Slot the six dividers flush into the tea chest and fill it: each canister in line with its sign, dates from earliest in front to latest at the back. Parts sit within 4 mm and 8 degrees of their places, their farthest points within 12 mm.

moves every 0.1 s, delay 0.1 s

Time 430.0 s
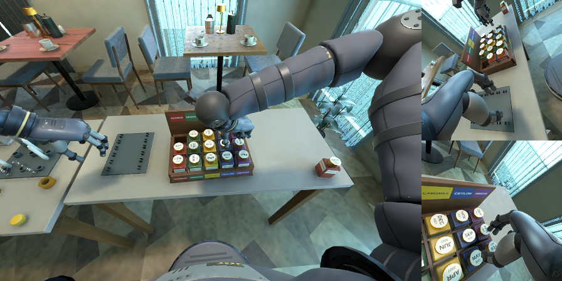C550 R522602334503600498572499570042t515518624i524575626m506575625r490540563l478540557e574525317 L414595316500600500410500457043t515482625i524425625m507424626r490460566l479461560e361552236 E495551

R552501494499503498500r500500502l500500502
R552501493499503498500r500500502e545499477
R551501493498503499500e546501473
R551502494498503499500e546505470
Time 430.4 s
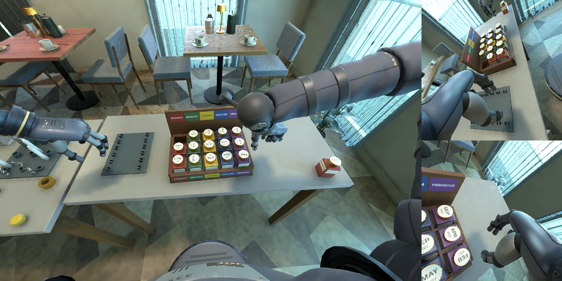C550 R547602331504600496575500566042t515518624i524575626m506575625r490540566l478540559e601526305 L414595315500600500410500457043t515482625i524425625m507424626r490460566l479461560e361552236 E495551

R552503494499503498500
R552504494499503498500
R552504493499503499500
R552504493499503499500
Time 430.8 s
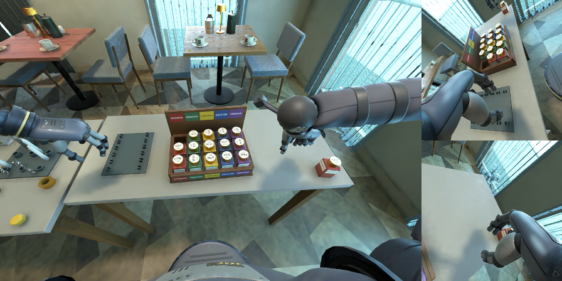C550 R570604327505600494578500563042t515518624i524575626m506575625r490540566l478540559e620531288 L414595315500600500410500457043t515482625i524425625m507424626r490460566l479461560e361552235 E495551

R551505493499503498500
R551506494498503498500e530531453
R551506494498503499500e526536450
R549507494499503499500
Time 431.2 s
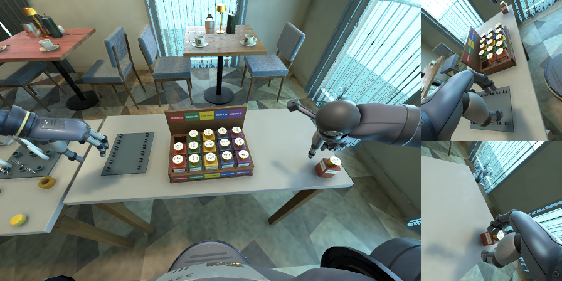C550 R590606325506599491580500560042t515518624i524575626m506575625r490540566l478540559e631540272 L414595316500600500410500457043t515482625i524425625m507424626r490460566l479461560e361552236 E495551

R545507495499504498500
R533507496499504498500
R522506498499503499500
R511504499499502499500
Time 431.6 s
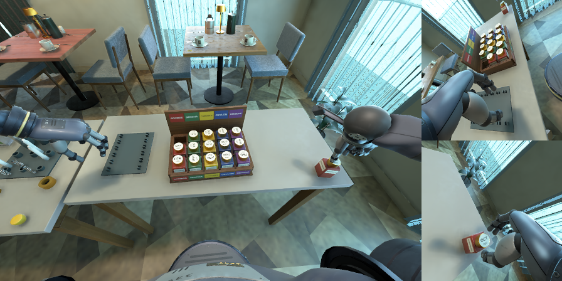C550 R607609322507599489583500555042t515518624i524575626m506575625r490540566l478540559e637551255 L414595316500600500410500457043t515482625i524425625m507424626r490460566l479461560e361552236 E495551

hold
hold
hold
R499508501
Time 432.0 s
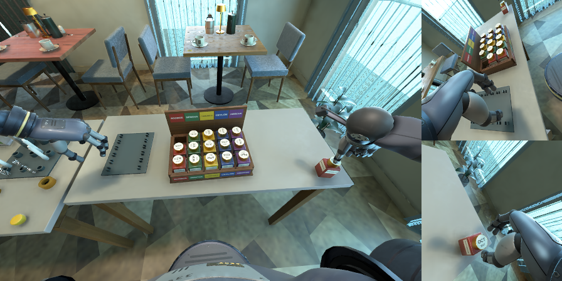C550 R609610322508599488584500554042t515518624i524575626m506575625r490540566l478540559e637552254 L414595316500600500410500457043t515482625i524425625m507424626r490460566l479461560e361552236 E495551

R499515501
R500517501
R500515501t500504500i500494500m500496500
R500510500t500505500m500495500
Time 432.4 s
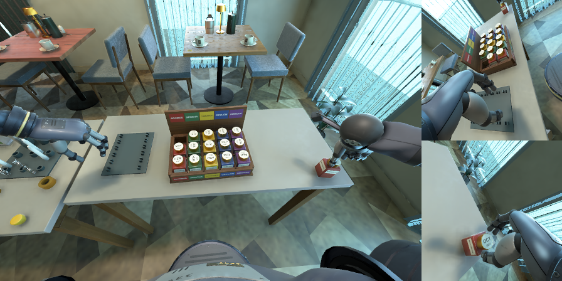C550 R609616323508599488584500554041t515519624i524574626m506574625r490540566l478540559e637552256 L414595315500600500410500457043t515482625i524425625m507424626r490460566l479461560e361552236 E495551

R500505499i500493500m500495500
Rt500504500i500493500m500495500
Rt500501500i500498499m500495500
Rt500499500i500499499m500495500
